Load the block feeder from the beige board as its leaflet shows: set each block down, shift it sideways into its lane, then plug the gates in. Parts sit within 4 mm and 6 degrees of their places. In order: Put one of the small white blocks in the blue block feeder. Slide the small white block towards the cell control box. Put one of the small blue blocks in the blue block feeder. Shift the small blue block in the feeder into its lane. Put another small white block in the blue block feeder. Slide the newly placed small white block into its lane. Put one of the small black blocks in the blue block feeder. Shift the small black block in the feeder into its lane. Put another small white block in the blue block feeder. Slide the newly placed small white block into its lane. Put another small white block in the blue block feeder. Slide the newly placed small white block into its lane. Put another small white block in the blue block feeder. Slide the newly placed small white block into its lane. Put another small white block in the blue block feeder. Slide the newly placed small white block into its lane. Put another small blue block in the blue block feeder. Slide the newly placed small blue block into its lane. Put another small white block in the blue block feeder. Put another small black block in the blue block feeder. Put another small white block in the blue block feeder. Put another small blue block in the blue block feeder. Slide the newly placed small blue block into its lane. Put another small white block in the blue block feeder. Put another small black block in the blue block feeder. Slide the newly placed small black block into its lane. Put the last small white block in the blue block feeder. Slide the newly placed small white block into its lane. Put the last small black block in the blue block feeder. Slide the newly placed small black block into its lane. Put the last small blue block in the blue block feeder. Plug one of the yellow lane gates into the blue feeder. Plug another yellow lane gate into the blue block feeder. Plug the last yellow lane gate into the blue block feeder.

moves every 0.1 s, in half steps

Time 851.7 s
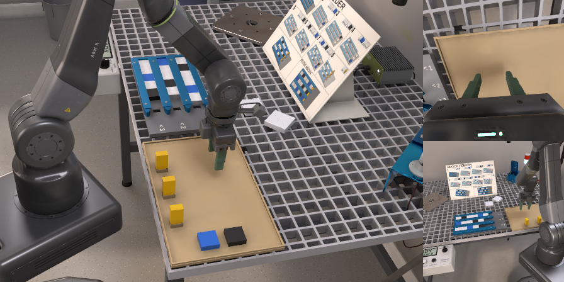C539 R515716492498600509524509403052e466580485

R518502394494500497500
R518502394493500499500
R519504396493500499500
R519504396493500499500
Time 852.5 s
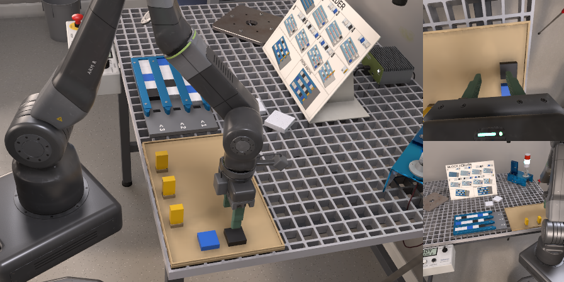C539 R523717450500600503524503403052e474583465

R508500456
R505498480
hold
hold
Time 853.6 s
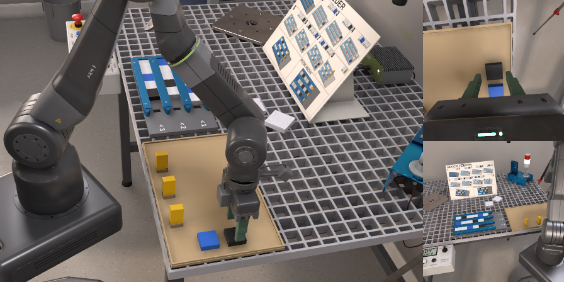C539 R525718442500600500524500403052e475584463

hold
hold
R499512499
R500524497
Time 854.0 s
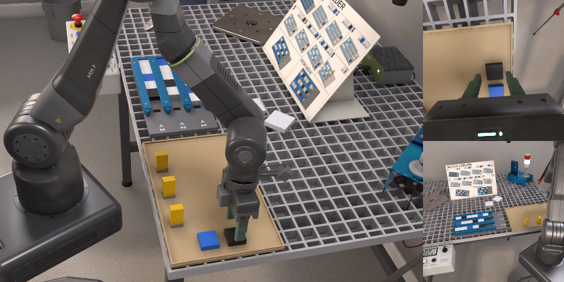C539 R525718442500600500524500403052e476584462

R499528499499500501500
R500526500
R499518501
R499508501
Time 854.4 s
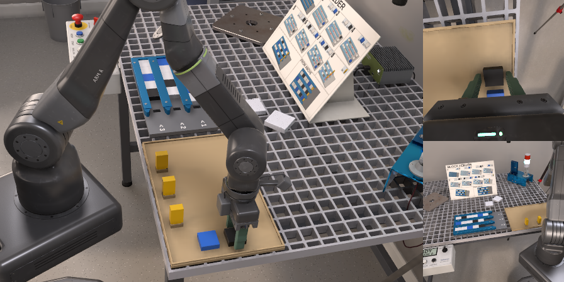C539 R525724441500600500524500403052e481587462

R497502500
hold
hold
R499500501500500500460
R499500501500500500460
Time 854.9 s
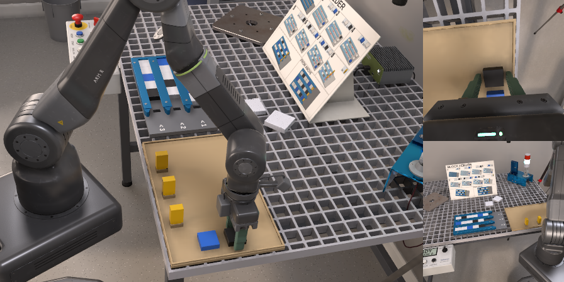C539 R525725441500600500524500403052e481587462

R499498501500500500460
hold
hold
R497500500500500500490
R497496500500500500490
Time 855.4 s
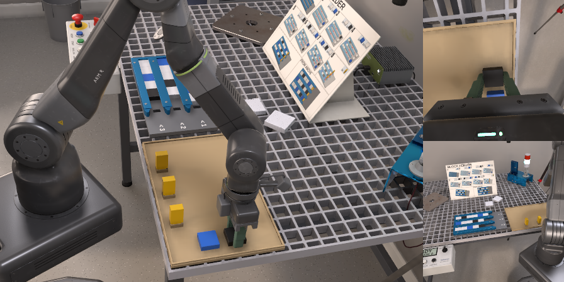C539 R525725441500600500524500403039e481587462

R497484500499500499490
R497470506
R490466526
R481470553
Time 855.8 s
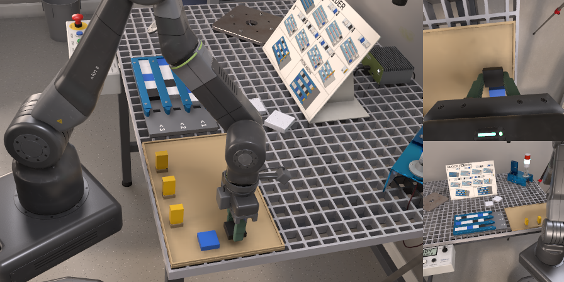C539 R524720444500600499524499403039e476584464

R472482581
R466494599
R462500606503500500500
R462500606
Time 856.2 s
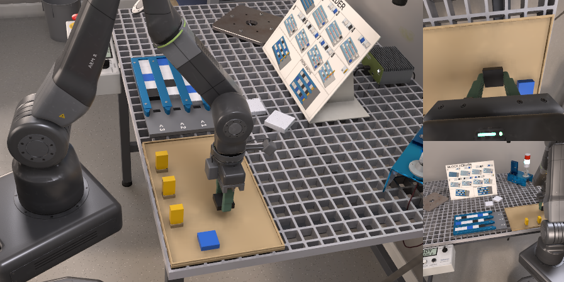C539 R518718463500600499524499403039e470581474

R462498606
R462498609
R462500609
R464500608
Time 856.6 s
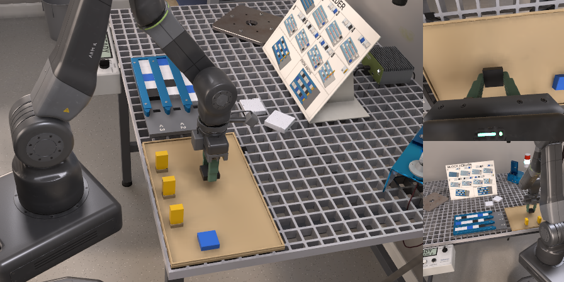C539 R511718484501600499524499403039e463579485

R462500606
R462500606
R462500606
R464500608
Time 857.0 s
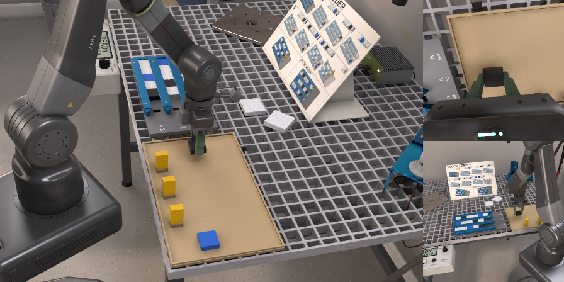C539 R502718510501600499524499403039e458579496

R464500608
R465500606
R466504605
R469510599
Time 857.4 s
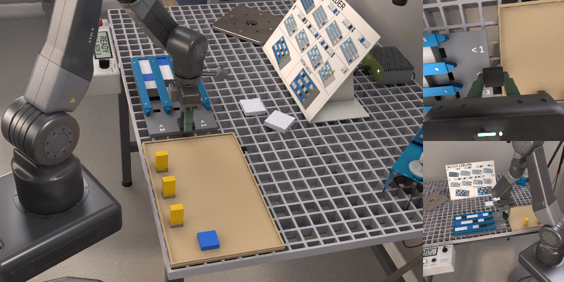C539 R495718533501600499524499403039e453581507

R477512576
R487512547
R494506522
hold
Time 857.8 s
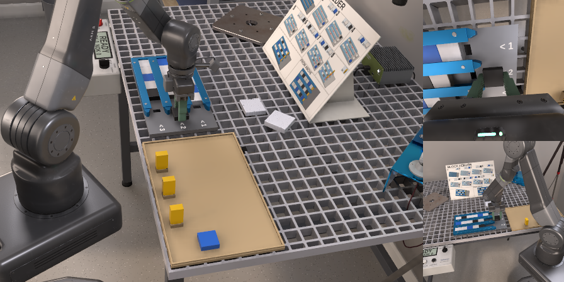C539 R492721545500600500524500403039e452584514

hold
hold
hold
hold
R501498496
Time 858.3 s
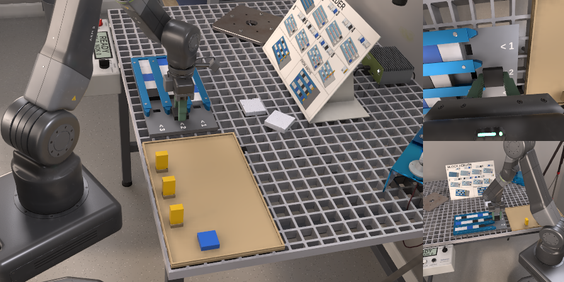C539 R492721545500600500524500403039e452584514

hold
hold
hold
R499506499
R497514500
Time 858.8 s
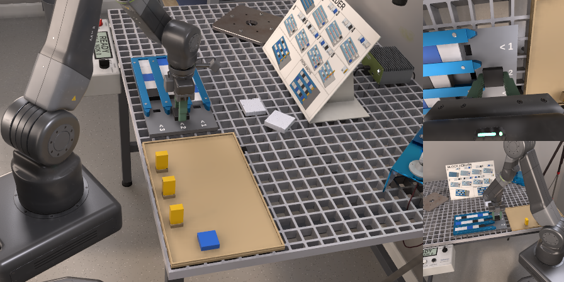C539 R492721545500600500524500403039e452584514

R499512501
R500506500500500500513
hold
hold
